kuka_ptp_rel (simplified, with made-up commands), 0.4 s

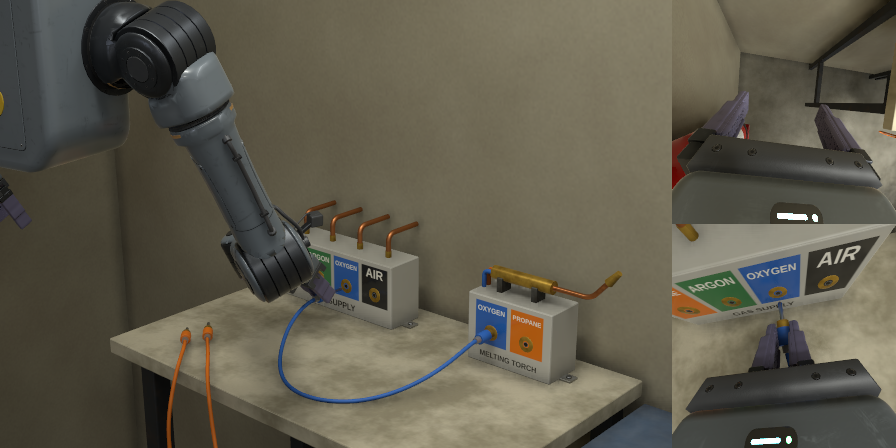R joints 17 17 -55 82 30 -56 -141, 561 -125 908, 68 -13 -72, -18 -98 0, 17. L joints -15 53 20 86 -66 -14 -129, 418 551 984, 45 -20 -87, -25 -96 9, 94. Torso joints 601. Base. Camera -1042 -1231 1674, 79 53 -31, 55 -83 -2

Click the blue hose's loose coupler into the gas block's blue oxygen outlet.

R: PTP_REL {A1 1.86, A2 -1.41, A3 2.74, A4 -3.65, A5 -4.33, A6 1.26, A7 1.22}
R: GRIP(0.0)
